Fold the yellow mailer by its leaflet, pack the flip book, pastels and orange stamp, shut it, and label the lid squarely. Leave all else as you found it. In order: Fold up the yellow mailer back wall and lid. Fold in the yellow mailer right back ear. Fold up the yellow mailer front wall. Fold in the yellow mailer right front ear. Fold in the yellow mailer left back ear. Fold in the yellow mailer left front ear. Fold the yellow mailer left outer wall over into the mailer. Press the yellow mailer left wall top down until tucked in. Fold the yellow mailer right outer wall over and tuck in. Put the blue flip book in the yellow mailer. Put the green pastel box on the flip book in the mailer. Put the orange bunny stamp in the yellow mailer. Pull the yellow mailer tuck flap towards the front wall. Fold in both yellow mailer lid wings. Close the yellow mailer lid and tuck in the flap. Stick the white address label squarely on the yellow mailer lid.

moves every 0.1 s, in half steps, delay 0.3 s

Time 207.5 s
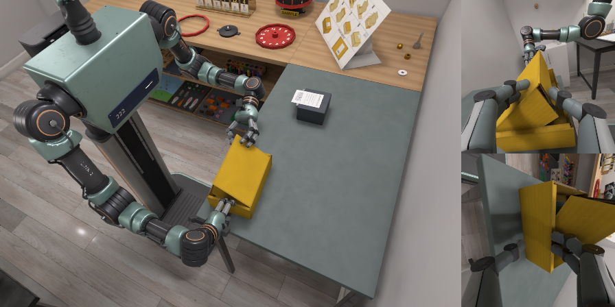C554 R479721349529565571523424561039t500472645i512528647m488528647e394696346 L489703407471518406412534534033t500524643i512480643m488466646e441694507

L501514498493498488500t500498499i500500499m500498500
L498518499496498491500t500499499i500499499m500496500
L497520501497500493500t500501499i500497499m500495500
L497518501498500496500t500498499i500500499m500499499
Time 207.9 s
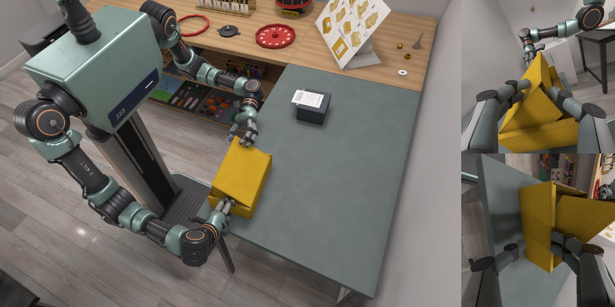C554 R479721349529565570523424561039t500472645i512527647m488527647e394696346 L489705407473515405418547531035t500526644i512480645m488469646e440694507

L497518501t500499500i500499500m500499500
L497514501502500504500t500506501i500489502m500494500
L496508500507500512500t500509501i500484502m500494500
L496504500510498518500t500509501i500487502m500496500
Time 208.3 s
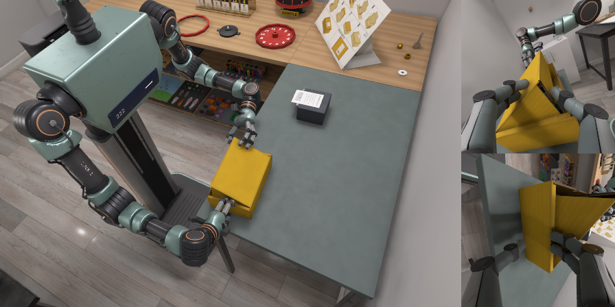C554 R479721349529565570523424561039t500472645i512527647m488527647e394696346 L487708408474514405420552530040t500528643i512478644m488464646e437695507

L496502500512500522500t500507501i500494501
Ri500483496 L497502501513500527500t500502501i500500501
L498506499516502531500t500494500i500505500m500506500
L498510499517502532500t500489499i500508499m500509500
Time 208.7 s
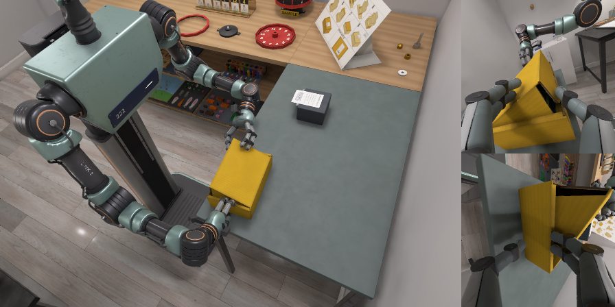C554 R479721349529565570523424561039t500472645i512527647m488527646e394696346 L486710408473516405416544531060t500537645i512465646m488456646e436694507

L500512500517502530500t500487498i500509499m500511500
L500512500513500527500t500505500i500495500m500507500
L498514499511500524500m500507500
L498516499509500523500t500510501i500492501m500507500
